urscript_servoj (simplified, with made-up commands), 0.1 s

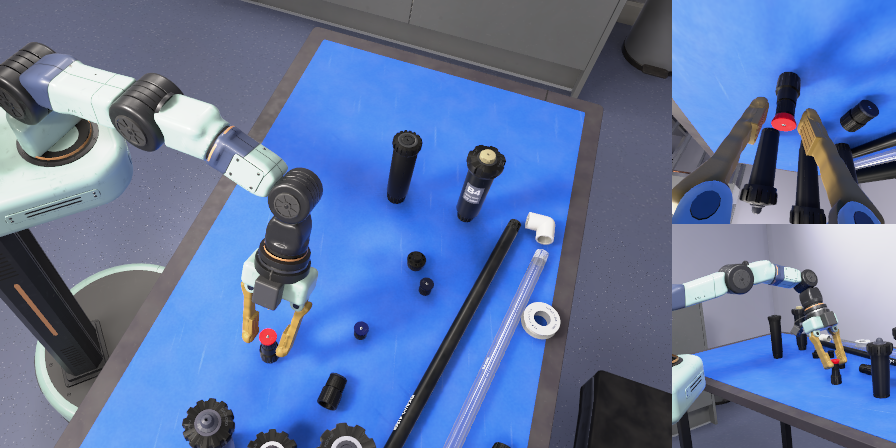R joints 53 67 39 -25 73 92, 240 -395 61, -30 -28 -91, 67 -74 0, 34. Torso joints 623. Camera 149 -726 828, 27 50 -82, 91 -42 5
servoj([0.9301, 1.1719, 0.6866, -0.4446, 1.2680, 1.6041])
rq_move(169)
set_torso([0.623])

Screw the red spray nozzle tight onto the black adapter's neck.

servoj([0.9308, 1.1715, 0.6888, -0.4437, 1.2653, 1.6050])
